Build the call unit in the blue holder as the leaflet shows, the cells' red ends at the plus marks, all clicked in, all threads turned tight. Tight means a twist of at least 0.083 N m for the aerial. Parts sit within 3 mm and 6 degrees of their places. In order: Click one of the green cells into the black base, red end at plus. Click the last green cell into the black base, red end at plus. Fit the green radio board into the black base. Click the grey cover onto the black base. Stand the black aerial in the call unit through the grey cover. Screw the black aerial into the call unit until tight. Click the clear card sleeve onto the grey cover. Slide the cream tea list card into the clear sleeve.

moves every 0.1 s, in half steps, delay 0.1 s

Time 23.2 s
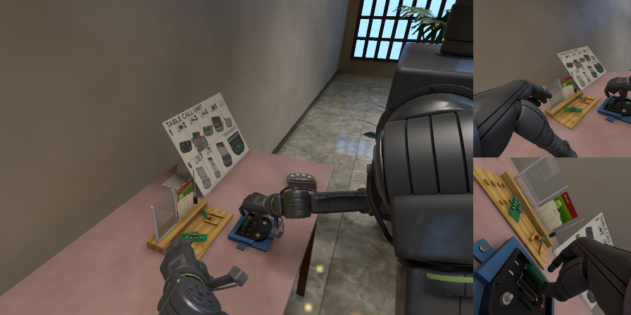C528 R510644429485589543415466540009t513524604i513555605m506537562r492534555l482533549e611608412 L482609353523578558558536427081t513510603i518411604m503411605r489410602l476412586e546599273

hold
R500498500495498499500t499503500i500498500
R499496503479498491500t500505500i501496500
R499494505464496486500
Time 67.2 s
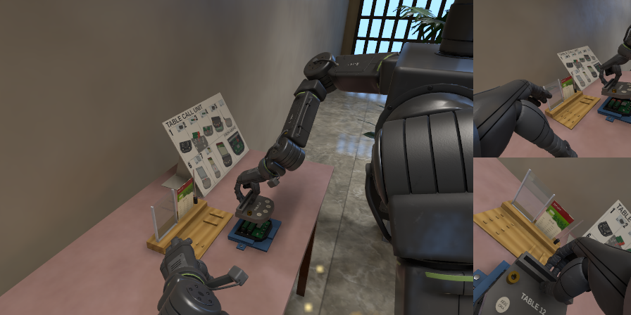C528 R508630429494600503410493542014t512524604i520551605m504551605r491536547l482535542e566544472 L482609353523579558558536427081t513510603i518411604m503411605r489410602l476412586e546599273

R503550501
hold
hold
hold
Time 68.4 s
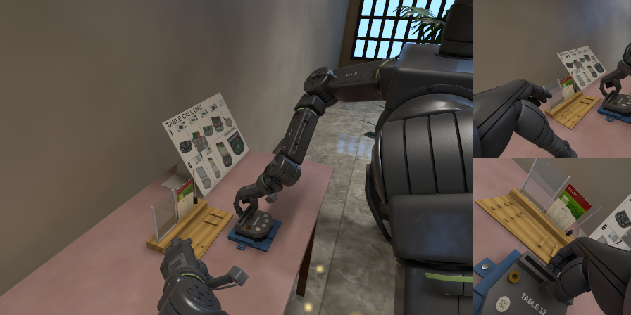C528 R507641429495600500409495541014t512524604i517551605m504551605r491536547l482535542e567554469 L482609353523578558558536427081t513510603i518411604m503411605r489410602l476412586e546599273

R502506499
R502506499
R502506499
hold
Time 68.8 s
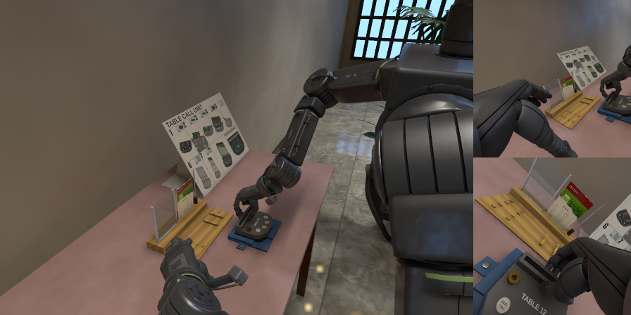C528 R507643429495600500409495541014t512524604i519551605m504551605r491536547l482535542e566555469 L482609353523579558558536427081t513510603i518411604m503411605r489410602l476412586e546599273

hold
hold
R503508501
R503512501
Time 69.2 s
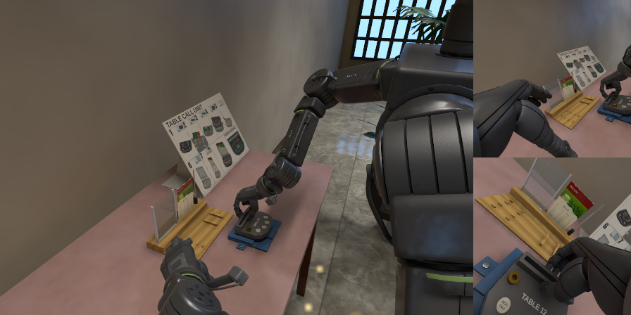C528 R507643429495600500409495541014t512524604i519551605m504551605r491536547l482535542e566555469 L482609353523578558558536427081t513510603i518411604m503411605r489410602l476412586e546599273

R503518501
R503522501
R503526501e509524495
R503528501t504527488i499486495e510528494
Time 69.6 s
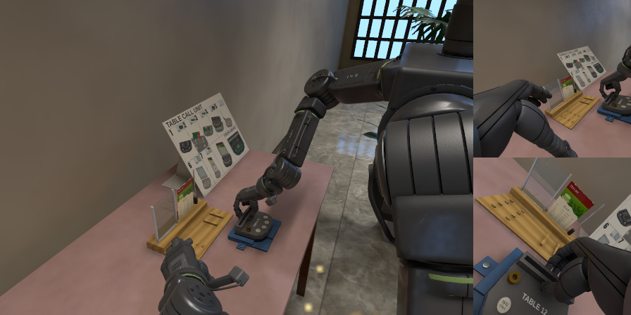C528 R507643429495600500409495541014t511525604i519551605m504551605r491536547l482535542e566556469 L482609352523578558558537427081t513510603i518411604m503411605r489410602l476412586e546599273

Re510528494
hold
hold
hold
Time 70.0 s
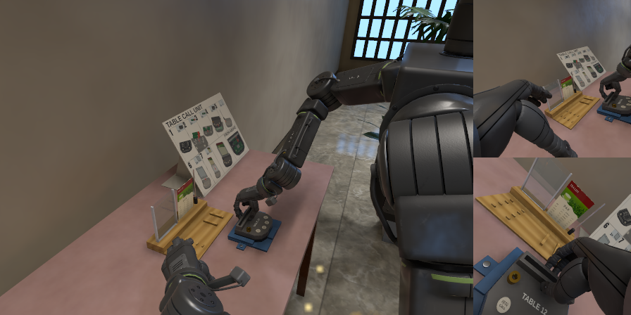C528 R507643429495600500409495541014t512524603i520551605m504551605r491536547l482535542e568558469 L482609352523578558558537427081t513510603i518411604m503411605r489410602l476412586e546599273

R502516499t503521493i498490497m501490496
R502508499t501507498i499497499m500496499
R502502499t500499500i500501500m499500500
R502500499t500499500m499501500
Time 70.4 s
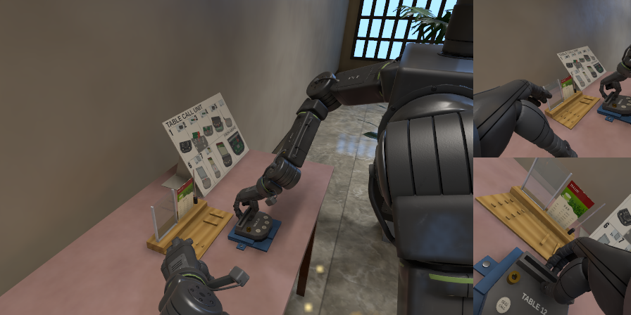C528 R507643429495600500409496541015t512524603i519552605m504551605r491536547l482535542e568558469 L482609353523578558558536427081t513510603i518411604m503411605r489410602l476412586e546599273

R502498499t500498500i501502500m500502500
Rt500498500i500502500m500503500
Rt500495500i500506500m500507500r500499501l500500501
Rt501494501i500507500m501507500r500498503l500499501
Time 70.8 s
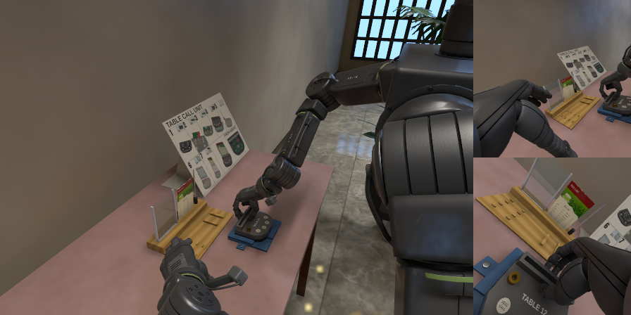C528 R507643429495600500409496541020t512521603i520554605m504554605r491536547l482535542e569558469 L482609353523579558558536427081t513510603i518411604m503411605r489410602l476412586e546599273

Rt501496501m501506500r500500504l500499504
Rt501499501r500499503l501498504
R503496501t501502501i500499501m501499501r500499506l501499506
R501470502499504503500t501506500i499498500m501497500r500499505
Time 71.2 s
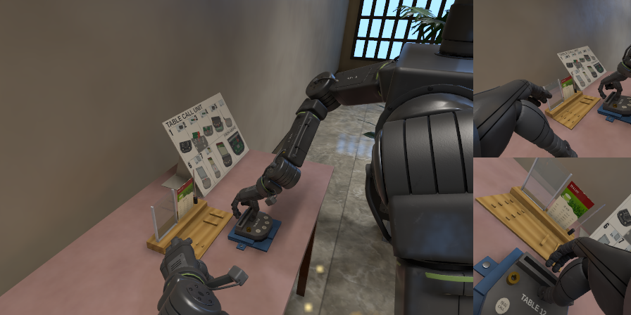C528 R507643429495600500409496541030t512517604i520560605m505561605r492534551l482533546e569558469 L482609353523578558558536427081t513510603i518411604m503411605r489410602l476412586e546599273

R498438504499510505500t501516497i499493499m500492498r500500502l500500501e508470514
R489406509496518509500t500501500i500499500m500499500r500500501l500500501e511456519
R477388516493526511500r500500501e511452519
R466380522490532515500e510450517
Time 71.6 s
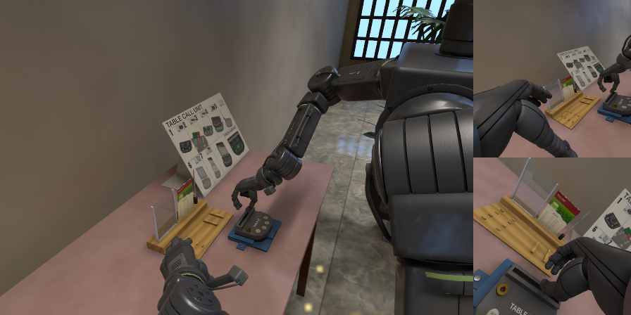C528 R506633430492600499412493547018t513526603i520556605m505556605r492534554l482533549e570554471 L482609353523578558558536427081t513510603i518411604m503411605r489410602l476412586e546599273

R456380528488534516500e505452513
R445388536488534516500e498454508
R432400543487534514500e490460503
R417420552487534514500e480468498
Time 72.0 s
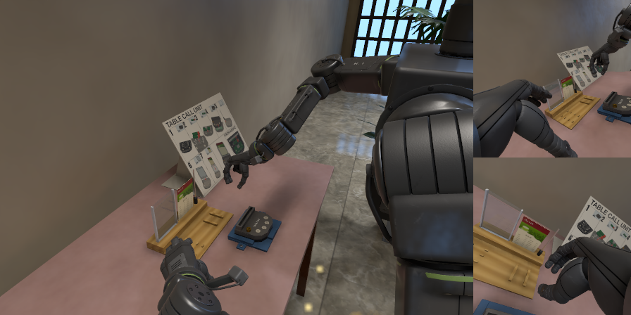C528 R497613435482598495424490564025t513520604i520558605m505558605r492534555l482533550e571546474 L482609353523578558558536427081t513510603i518411604m503411605r489410602l476412586e546599273

R405442559486534515500e468482488
R396470564486534515500e460498482
R393494566485534513500e454512476
R403530560485534513500e450532469
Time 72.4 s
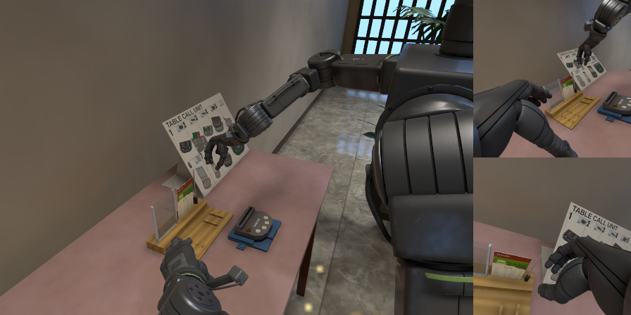C528 R481604444473596491438490578025t513520604i520558605m505558605r492534555l482533550e567542473 L482609353523579558558536427081t513510603i518411604m503411605r489410602l476412586e546599273

R419564551483534514500e451550463
R446596535483532514500e462566462
R472616520483532514500e473580460
R493616508485528511500e484576463
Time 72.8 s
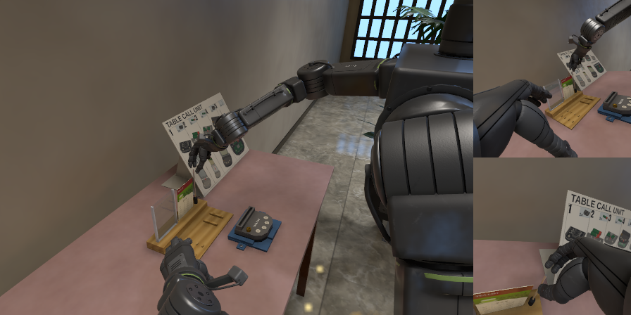C528 R467615452465593487455495589025t513520604i520558605m505558605r492534555l482533550e559548467 L482609353523579558558536427081t513510603i518411604m503411605r489410602l476412586e546599273

R502604503487522510500e488568467
R504570500492514507500
hold
R503512498
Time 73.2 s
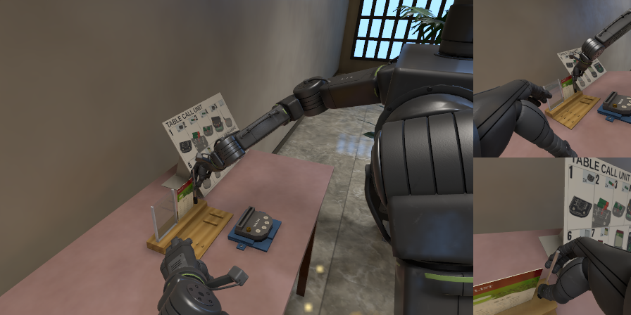C528 R467630453459590485466500594025t513520604i520558605m505558605r492534555l482533550e557559462 L482609353523579558558536427081t513510603i518411604m503411605r489410602l476412586e547599273

hold
hold
hold
R513528502
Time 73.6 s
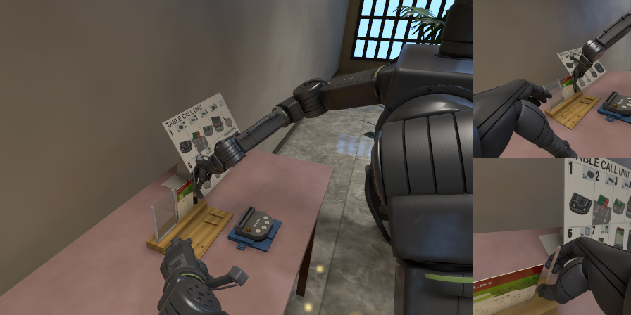C528 R467631453458590485467500594025t513520604i520558605m505558605r492534555l482533550e557560462 L482609353523578558558536427081t513510603i518411604m503411605r489410602l476412586e546599273

R520556502
R516566500
R502556496500502500500
R494538494
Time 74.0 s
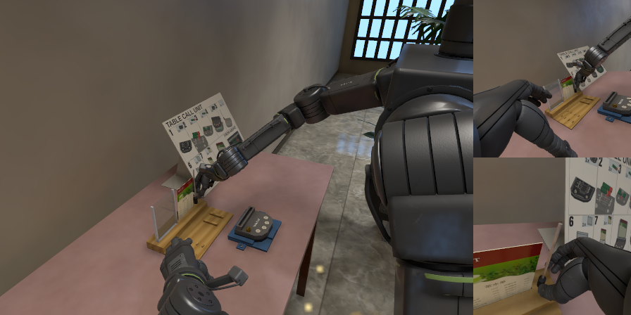C528 R469639453458590485467500594025t513520604i520558605m505558605r492534555l482533550e558564460 L482609353523579558558536427081t513510603i518411604m503411605r489410602l476412586e546599273

R492526493
R496514498500500500500e489504488
hold
hold
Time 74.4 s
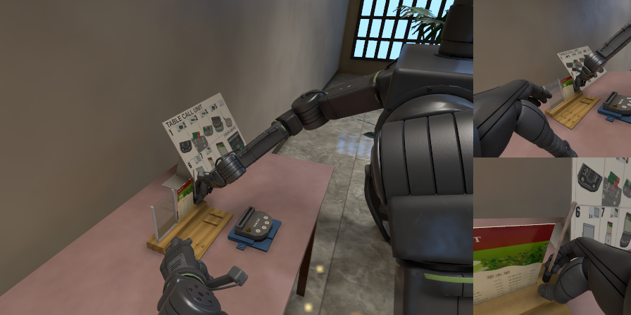C528 R467644452458590486467500594025t513520604i520558605m505558605r492534555l482533550e556567457 L482609353523578558558536427081t513510603i518411604m503411605r489410602l476412586e546599273

hold
hold
Rt500505500i500494500m500495500
hold
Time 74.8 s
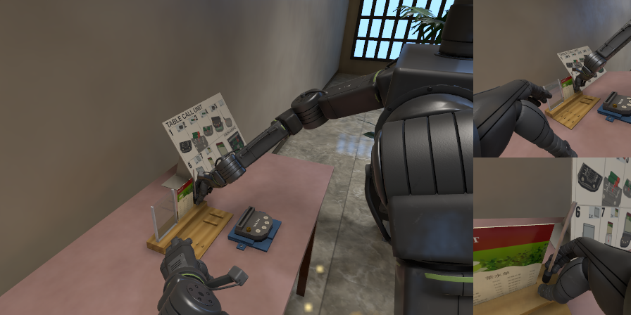C528 R467644452458590486467500594025t513520604i520558606m505558605r492534555l482533550e556567457 L482609353523578558558536427081t513510603i518411604m503411605r489410602l476412586e546599273

Rt500505500i500494500m500495500
Rt500504500i500494500m500494500
Rt500504500i500494500m500495500
Rt500504500i500494500m500494500
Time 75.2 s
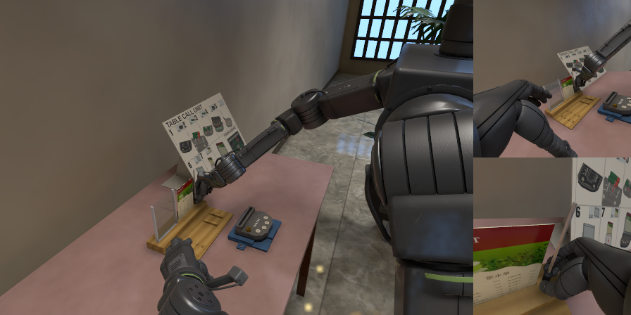C528 R467644452458590486467500594012t513526604i520551606m505551606r492534555l482533550e556567457 L482609353523578558558536427081t513510603i518411604m503411605r489410602l476412586e546599273

Rt500504500i500493500m500494500
Rt500501499i500498499m500499499
Rt500506498i499496498m500497498r500500499
Rt501512496i498495497m500495497r500500498l500500498
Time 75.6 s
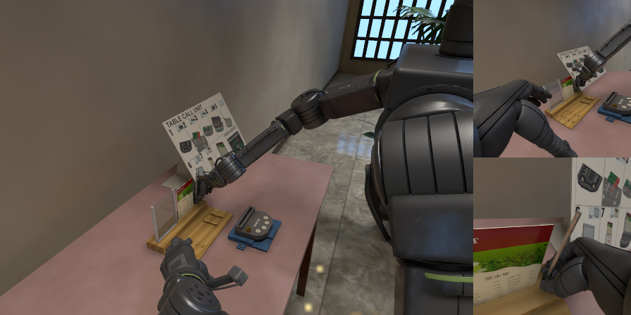C528 R467644453458590486467500594008t513527605i521546606m505548606r492534555l482533550e556567457 L482609353523578558558536427081t513510603i518411604m503411605r489410602l476412586e546599273

Rt502515495i498494497m500494497l501500498
Rr500500497
Rt502513496i498493497m499493496l501500498
Rt502512496m499492496r500500498
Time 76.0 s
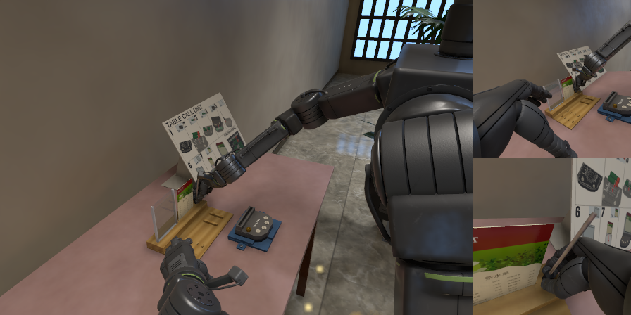C528 R467644453458590486467500594006t512529604i520547605m506549606r492534553l483533548e556567457 L482609353523578558558536427081t513510603i518411604m503411605r489410602l476412586e546599273

Rr500500498l500500498
hold
Rr500500498l500500498
hold
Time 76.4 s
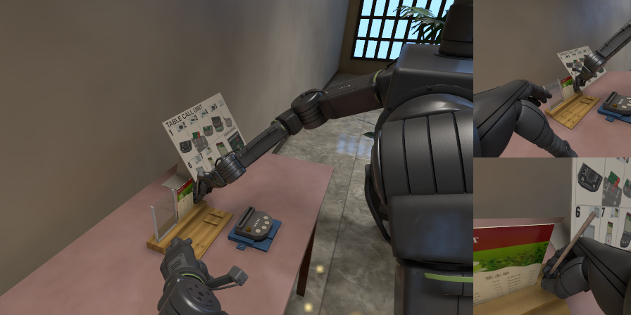C528 R467644453458590486467500594006t512529604i520547605m505549605r492533551l482533546e556567457 L482609353523578558558536427081t513510603i518411604m503411605r489410602l476412586e546599273

R502496499r500500498l500501498
R502480499500496500500
R503462498500490500500
R512450493500468500500r500501499l500501499
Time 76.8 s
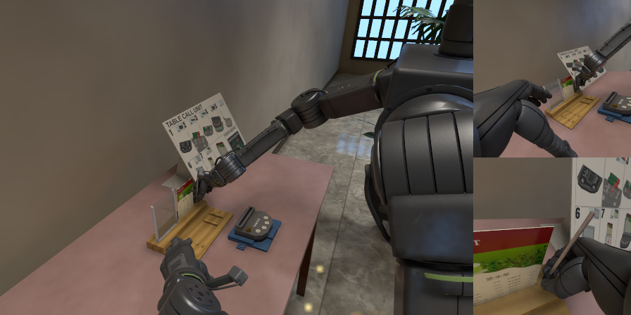C528 R467642452459590485466500594006t512529604i520547605m505548605r492533549l482534544e556566457 L482609353523578558558536427081t513510603i518411604m503411605r489410602l476412586e546599273

R521448488500448500500e538452550
R535458480500430500500e545446555
R542468473498424501500
R548480468498422501500r499501499
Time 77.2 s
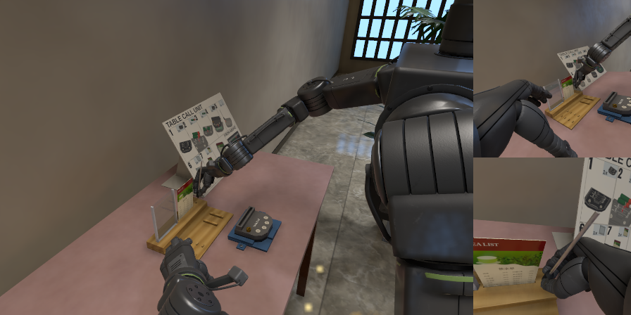C528 R471635450465590474441500581006t513529604i520547605m505548605r492534548l482535543e561560464 L482609353523578558558536427081t513510603i518411604m503411605r489410602l476412586e547599273

R552486466498422501500
R553490463500420500500
R552492461500420500500
R552494461499420498500
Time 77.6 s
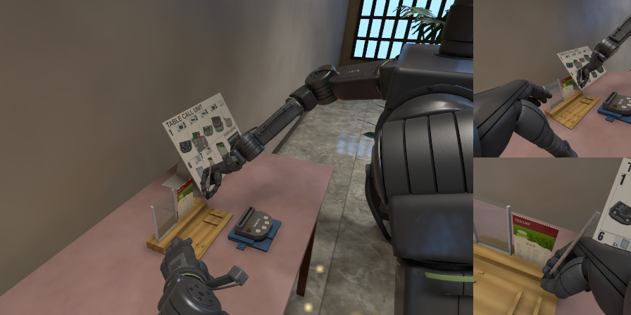C528 R479633444479590462412500547006t513529604i520547605m505548605r491535547l482535543e567552470 L482609353523578558558536427081t513510603i518411604m503411605r489410602l476412586e546599273

R552494461499420498500
R551492464499422498500
R551492464500422500500e449442479
R550492462500422500500e458458478
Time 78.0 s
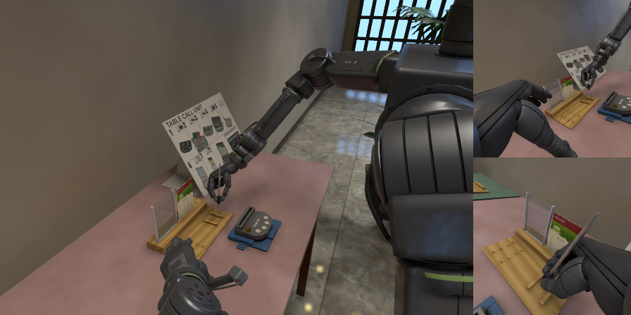C528 R488632437498590456400500504006t513529604i520547605m505548605r491535547l482535543e563541470 L482609353523579558558536427081t513510603i518411604m503411605r489410602l476412586e546599273

R552492459499420498500e466478480
R552492459501420497500e472494484
R551492457501420497500e475504484
R549492456501420497500e480512486
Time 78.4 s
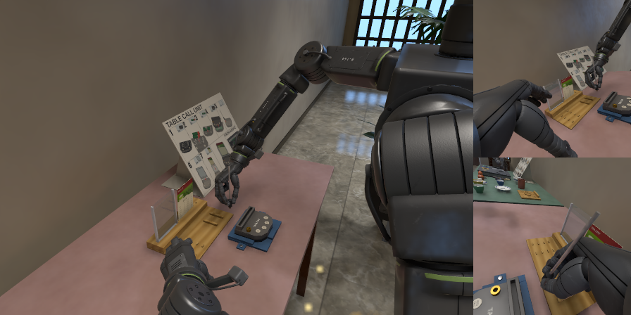C528 R496630430517590459408499461006t513529604i520547605m505548605r491535547l482535543e557536468 L482609353523578558558536427081t513510603i518411604m503411605r489410602l476412586e546599273

R549492453501420497500e480520486
R547492453502420499500e486524487
R546492451500420500500e485530486
R537500451500420500500e474542475
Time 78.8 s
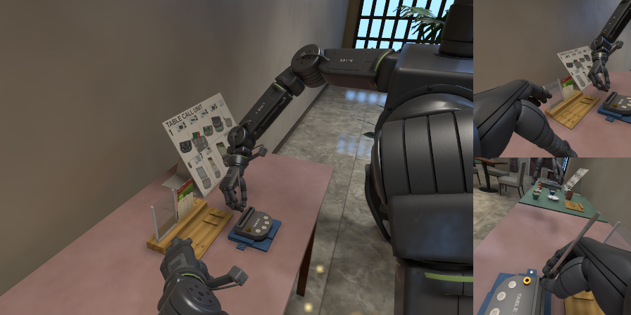C528 R505629423533590471435500424006t513529604i520547605m505548605r491535547l482535543e555538466 L482609353523578558558536427081t513510603i518411604m503411605r489410602l476412586e546599273

R528512456500424500500e467546466
R516530468502434499500e458550455
R510542481502446499500
R504534491500466500500
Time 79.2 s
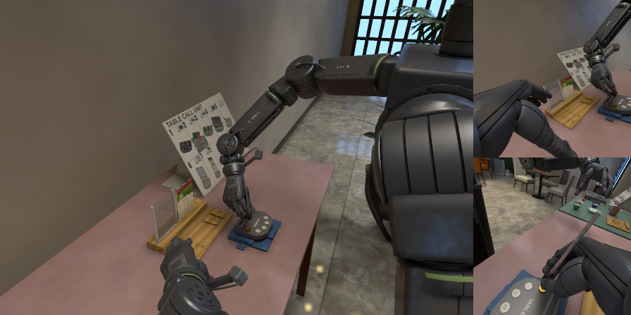C528 R509632417542590488471500404006t513529604i520547605m505548605r491535547l482535543e550545461 L482609353523579558558536427081t513510603i518411604m503411605r489410602l476412586e546599273

R502520496500482500500
hold
hold
hold
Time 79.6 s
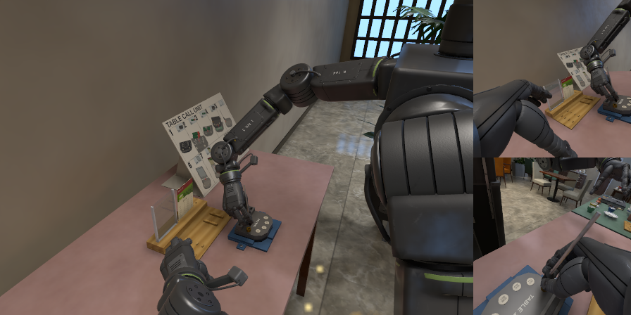C528 R509635416543590492482500402006t513529604i520547605m505548605r491535547l482535543e546549457 L482609353523578558558536427081t513510603i518411604m503411605r489410602l476412586e546599273

hold
R502502499502500508500
R503506498504500516500
R503508498507500521500t500512496r500501499
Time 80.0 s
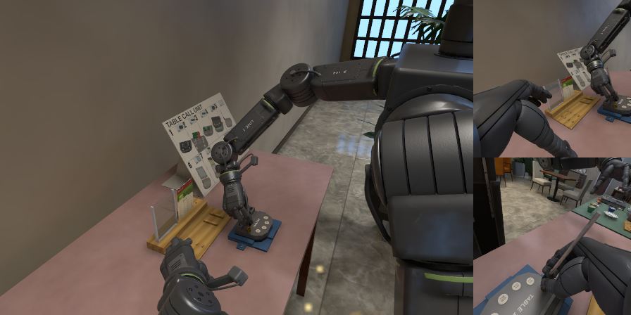C528 R509636416542591493483501402006t513529604i520547605m505548605r491535547l482535543e546549457 L482609353523578558558536427081t513510603i518411604m503411605r489410602l476412586e546599273

R503508498507500521500
R502504499504500516500
hold
R503500501
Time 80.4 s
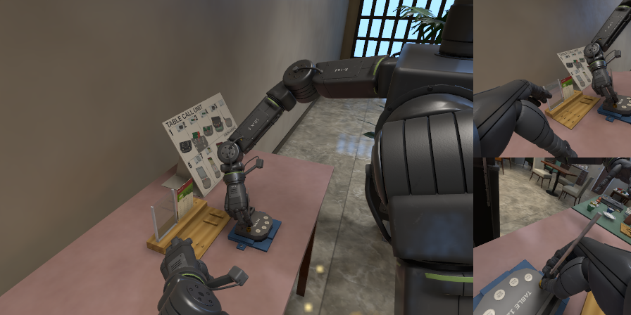C528 R509637416532595496482502402006t512529604i520547605m505548605r491536547l482535543e548547459 L482609353523578558558536427081t513510603i518411604m503411605r489410602l476412586e546599273

hold
hold
hold
R502502499503500501500
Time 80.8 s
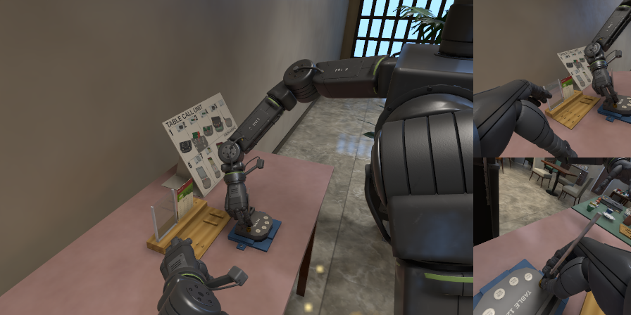C528 R509637416531595496482502402006t512529604i520547605m505548605r491536547l482535543e549547460 L482609353523578558558536427081t513510603i518411604m503411605r489410602l476412586e546599273

R503506498504500502500
R503508498504500502500
R503508501
R503506501
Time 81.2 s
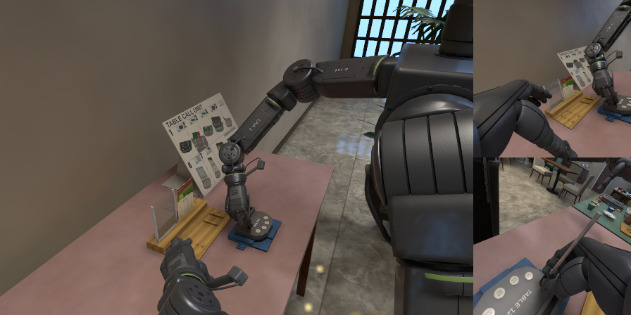C528 R509638416530595498482503402006t512529604i520547605m505548605r491536547l482535543e549547459 L482609353523578558558536427081t513510603i518411604m503411605r489410602l476412586e546599273

R502506499
R502504499
hold
hold
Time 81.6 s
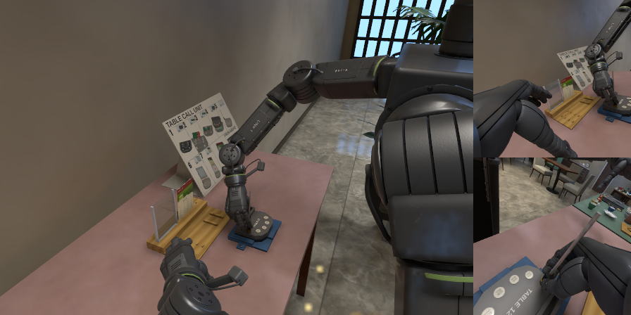C528 R509639416530595498482504402006t512529604i520547605m505548605r491536547l482535543e549548459 L482609353523578558558536427081t513510603i518411604m503411605r489410602l476412586e546599273

R501502502500528500500
R502502503500554500500
R502500503500576500500
R503500505500582500500
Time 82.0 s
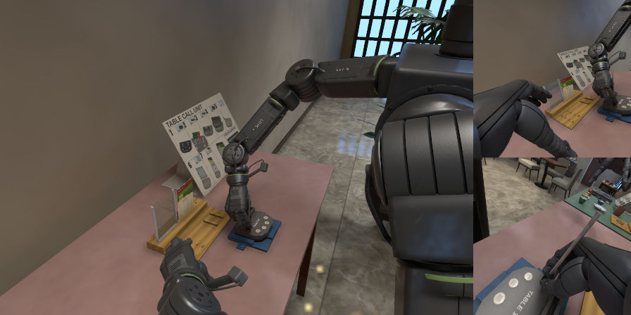C528 R509639416529595493466504406006t512529604i520547605m505548605r491536547l482535543e551547461 L482609352523578558558536427081t513510603i518411604m503411605r489410602l476412586e546599273

R505500504500584500500
R505500504500584500500
R505500504500584500500
R505502504500586500500
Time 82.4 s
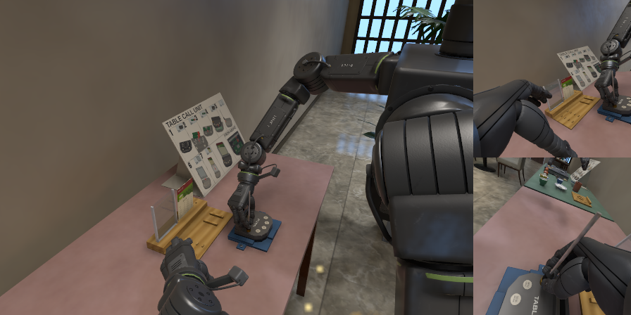C528 R509639416523595481427504432006t512529604i520547605m505548605r491536547l482535543e557543467 L482609353523578558558536427081t513510603i518411604m503411605r489410602l476412586e546599273

R504500502500586500500t502512496i499494498
R504500502500586500500
R504500502500584500500e497492499
R505502504500584500500e510512506
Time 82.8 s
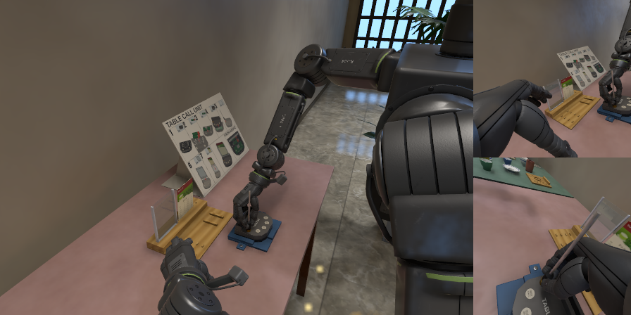C528 R509639416511595472403504475006t512529604i520546605m505548605r491536547l482535543e557538468 L482609353523578558558536427081t513510603i518411604m503411605r489410602l476412586e546599273

R506502503500584500500e528540512
R506502503502584499500e540562514
R505502501502584499500e551582512
R507502501502584499500e551592505
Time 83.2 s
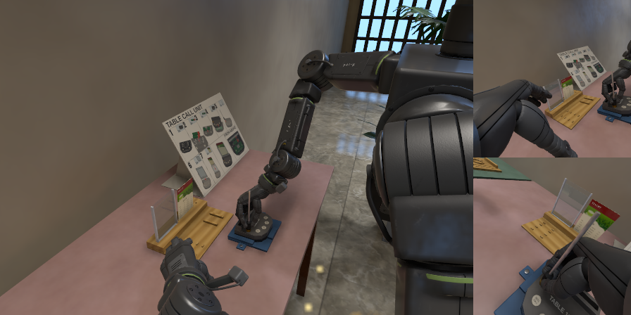C528 R509639417497595470403503522006t512528604i520546605m505547605r491536547l482535543e561542469 L482609353523578558558536427081t513510603i518411604m503411605r489410602l476412586e546599273

R507502501500584500500
R507502501500580500500
R505502501500558500500
hold
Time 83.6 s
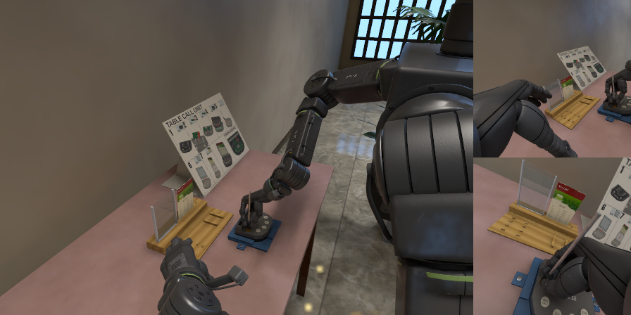C528 R509639417484595475423504563006t512528604i520546605m505547605r491536547l482535543e567556469 L482609353523578558558536427081t513510603i518411604m503411605r489410602l476412586e546599273

hold
hold
hold
Rt502510497i499496499m500495498
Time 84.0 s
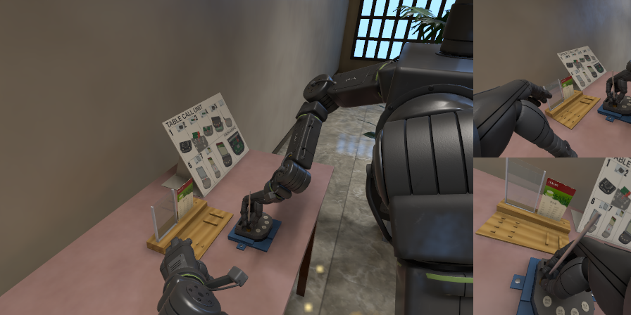C528 R509639417482596477429504570006t512528604i520546605m505547605r491536547l482535543e566559467 L482609352523578558558536427081t513510603i518411604m503411605r489410602l476412586e546599273

R502500499t500503499i500499499m500498499
Rt500499500i500501500m500501500
Ri500501500
Rt500498500i500502500m500502500
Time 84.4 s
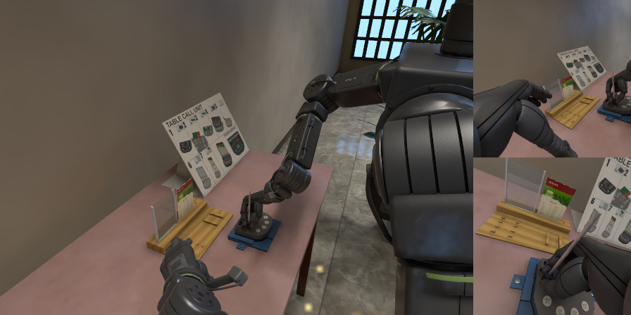C528 R509639417482596477429504570008t513527604i520548605m505548605r491536547l482535543e566559467 L482609353523578558558536427081t513510603i518411604m503411605r489410602l476412586e546599273

Rt500498500i500502500m500503500
Rt500497500i500503500m500504500
Ri500503500r500500501
Rt500499500i500504500m500503500r500498502l501498502
